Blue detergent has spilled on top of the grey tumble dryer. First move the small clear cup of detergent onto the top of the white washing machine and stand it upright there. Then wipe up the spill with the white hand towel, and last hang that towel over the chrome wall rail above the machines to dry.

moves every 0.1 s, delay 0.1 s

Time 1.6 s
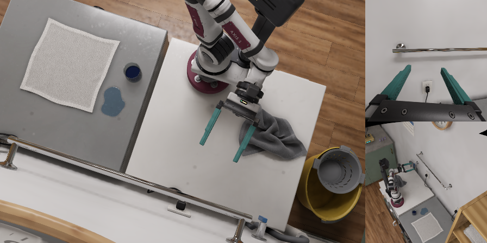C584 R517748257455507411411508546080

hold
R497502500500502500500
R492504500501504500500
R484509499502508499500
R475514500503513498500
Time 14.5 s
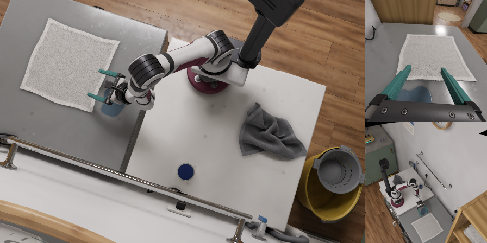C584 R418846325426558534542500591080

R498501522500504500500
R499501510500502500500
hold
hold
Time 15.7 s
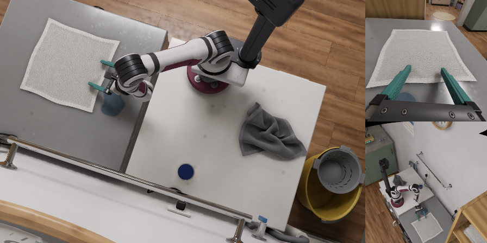C584 R417857334427557538546500589080

R501504499500500500492
hold
R501501500500500499490
R501501500500500499490
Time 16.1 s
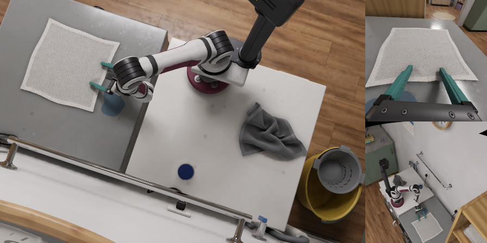C584 R418858334427557538546500589069

R502501500500500500490
R502501499500500500490
R501501499500500499490
R501501500500500499490
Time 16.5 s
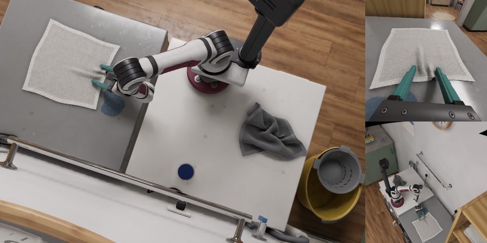C584 R418858334427557538546500589049

R502501500500500500490
R502501499500500500490
R501501499499500499490
R501501499499500499490
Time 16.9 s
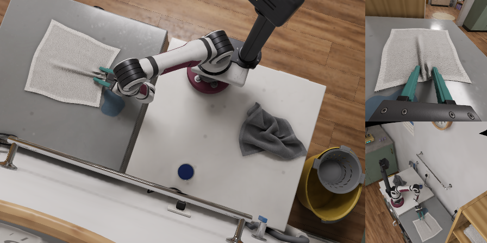C584 R419858333427557538546500589030

R501501500500500499490
R501501500500500499490
R502501499500500500490
R501501499500500500493
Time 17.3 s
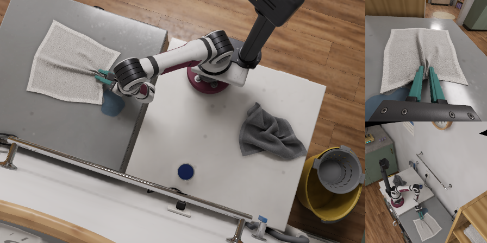C584 R419858333427557538547500588012

R500501500500500499494
R500501500500500499495
hold
hold
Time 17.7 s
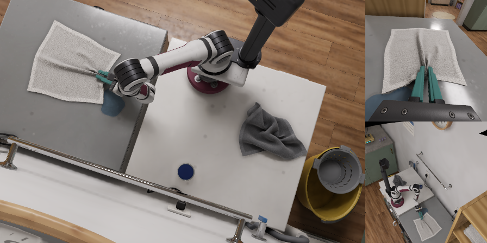C584 R419858333427557538547500588008

hold
hold
hold
hold
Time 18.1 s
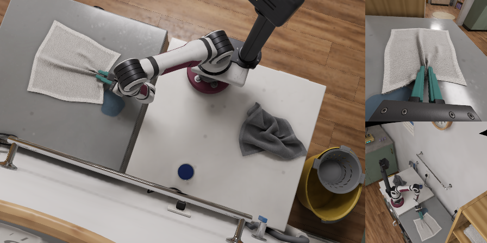C584 R419858333427557538547500588008

hold
R500494499
R501484498
R501470496500501500500
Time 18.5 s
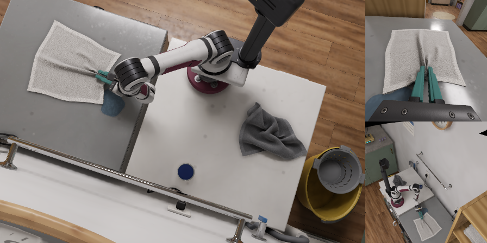C584 R420856333428558538546500589008

R502458494
R502452493501502501500
R503451492501503501500
R506456487500503500500
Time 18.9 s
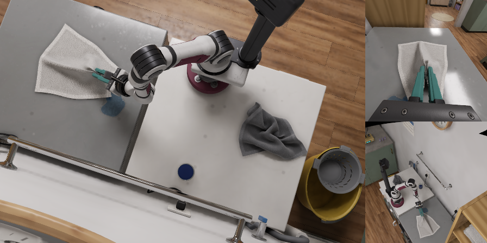C584 R420838330428557539548500588008

R510464479500503500500
R516474468
R521485462500503500500
R523497462500503500500
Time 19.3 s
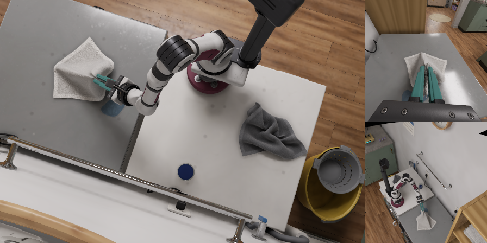C584 R426824319429557542551500586008

R524509467500503499500
R523524476
R521537485500502499500
R520545490
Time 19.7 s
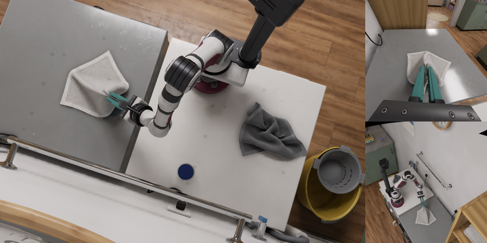C584 R436830306431557544554500584008

R520547492499501499500
R518543494499501499500
R513537496
R505528493
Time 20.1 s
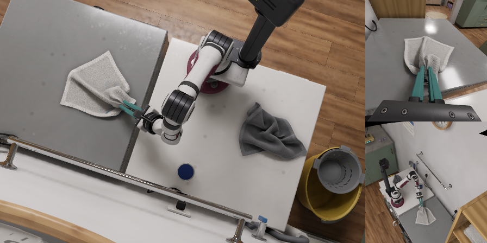C584 R444849303431557546555500583008

R499519487
R492511477
R487505467
R483503464
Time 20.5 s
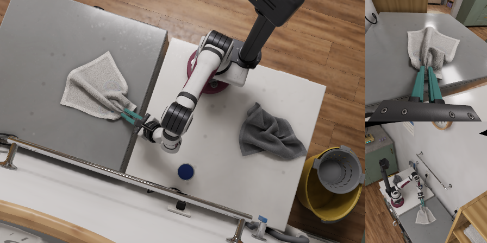C584 R443856296432557547556499583008

R480503468
R474503483
R470502501
R476502518499499500500
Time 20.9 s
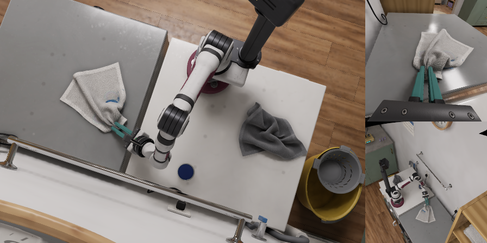C584 R434856286432557546556499583008

R486503531
R498503540
R508502545
R513502547
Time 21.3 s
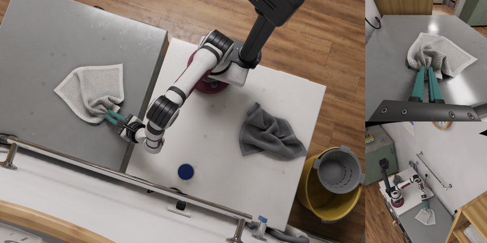C584 R430856299431557545555501584008

R514503546
R516503543
R519503537
R523503522
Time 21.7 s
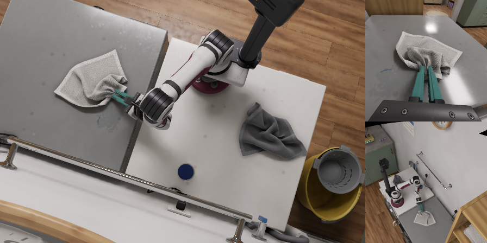C584 R436856317431557545555501584008

R525503506
R516503488
R504503473
R494503462
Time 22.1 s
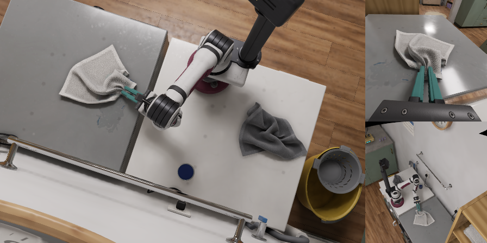C584 R444856317431556546556500583008

R488503456
R485503454
R485502455
R485502457
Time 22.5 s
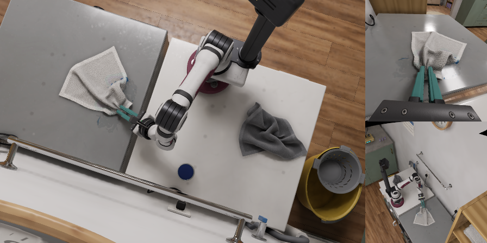C584 R439856298432556547557499582008

R486503460
R490503469
R493502480
R496502489
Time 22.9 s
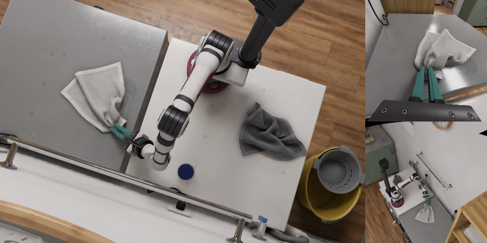C584 R434856284432556547556500583008

hold
hold
hold
hold
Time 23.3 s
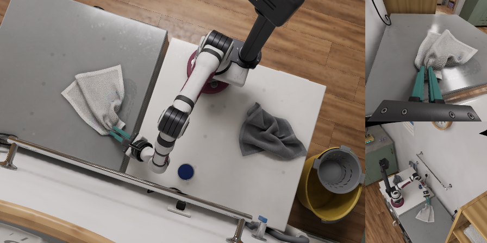C584 R434856282432557546556500583008

hold
hold
hold
hold
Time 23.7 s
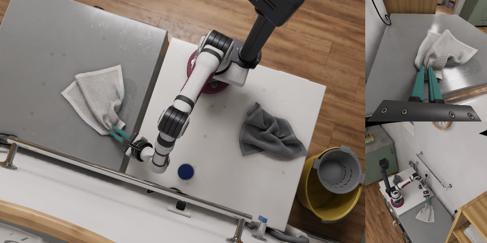C584 R434856282432557546556500583008

hold
hold
hold
hold
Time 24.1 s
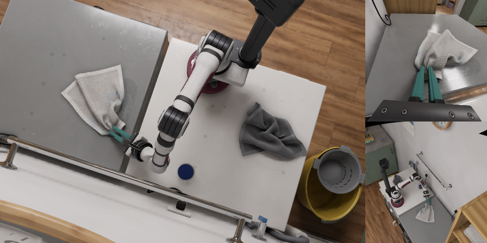C584 R434856282432557546556500583008

hold
hold
hold
hold
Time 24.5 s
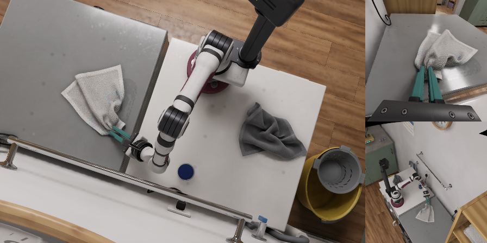C584 R434856282432557546556500583008

hold
hold
R500497498500499499500
R501490495500497499500
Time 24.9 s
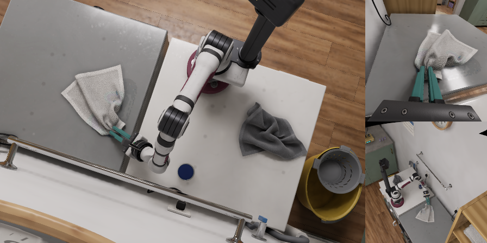C584 R434856282432557546556500583008

R503478491499494499500
R506466489500492500500
R509457488500490500500
R511452488500488500500
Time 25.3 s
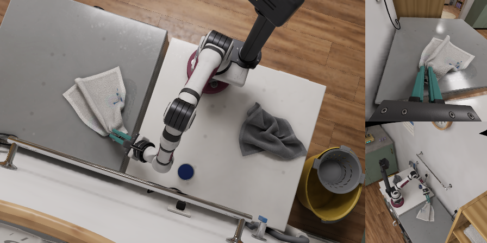C584 R436845278428558538547500588008

R514450490501487501500
R517449492501486501500
R517451492501485501500
R515452490501485501500
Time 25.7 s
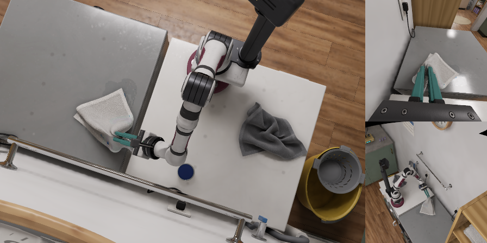C584 R443823273421558522527501596008

R512453485501486502500
R511453481501486502500
R510452478500485503500
R510451476500485503500
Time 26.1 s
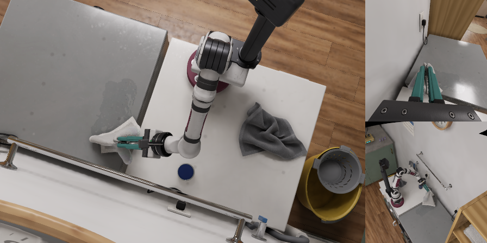C584 R448803266417556505506500600008

R511451477500485504500
R513450480500485504500
R516450483500484503500
R518450486499484503500
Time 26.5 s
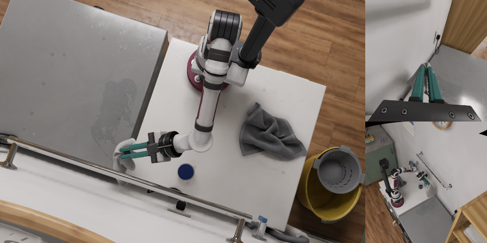C584 R454781257416552486484500599008

R519451490499485503500
R521451493499485503500
R522451496498484503500
R523452499498484504500
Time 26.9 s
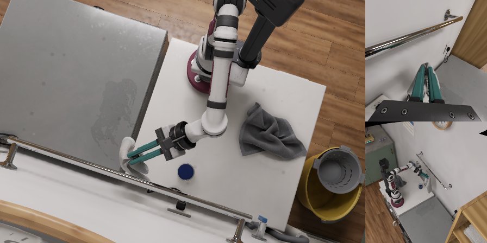C584 R463759253419549466461500592008

R522453498498484504500
R518454494497486504500
R512454487496488505500
R507453481495489506500
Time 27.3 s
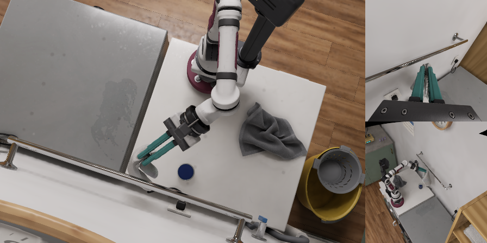C584 R472738251426542447442500581008

R504451476494490507500
R503451473494491508500
R503451472493492508500
R504450473492491507500
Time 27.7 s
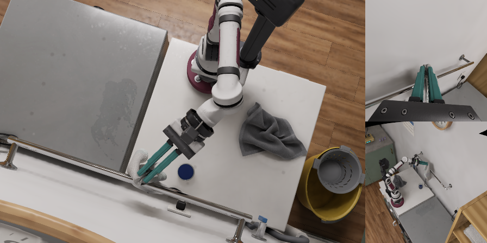C584 R474717241431531435431500573008

R505449475492491507500
R507448476491491507500
R509448478491490507500
R509449480491490507500
